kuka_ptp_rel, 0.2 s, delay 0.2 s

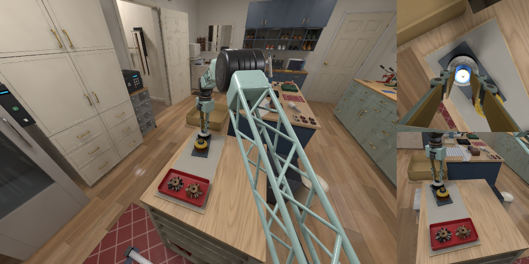R joints -31 56 60 0 64 65, 888 524 128, 0 0 -100, -56 -83 0, 39. Torso joints 154. Camera 61 243 719, 75 30 -59, 37 -93 0

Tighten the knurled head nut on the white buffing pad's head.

PTP_REL {A1 0.01, A2 -0.01, A3 0.03, A4 0.02, A5 -0.03, A6 -17.62}
